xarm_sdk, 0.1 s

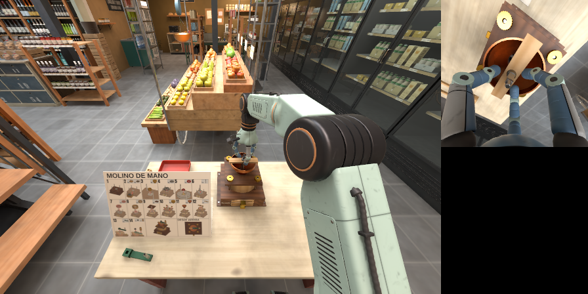R 538 98 232, -14 1 -99, 99 3 -14, 38, tips 0 -36 147, 20 12 146, -20 11 146. Base. Head 0 41. Camera 60 210 717, 75 0 -66, 0 -100 0
arm.set_servo_cartesian([537.5, 98.0, 231.7, -171.9, -0.9, 91.8])
arm.set_gripper_position(230)
arm.move_thumb(0.0, -35.8, 146.7)
arm.move_index(19.6, 11.5, 146.3)
arm.move_middle(-20.0, 11.4, 146.3)
base.move(0.0, 0.0, 0.0)
head.move(-0.1, 41.4)

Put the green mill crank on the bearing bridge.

arm.set_servo_cartesian([537.6, 98.0, 265.7, -171.9, -0.9, 91.8])
arm.set_gripper_position(228)
arm.move_thumb(0.0, -35.4, 146.4)
arm.move_index(19.5, 12.0, 146.3)
arm.move_middle(-20.0, 11.2, 146.4)
base.move(0.0, -0.1, 0.0)
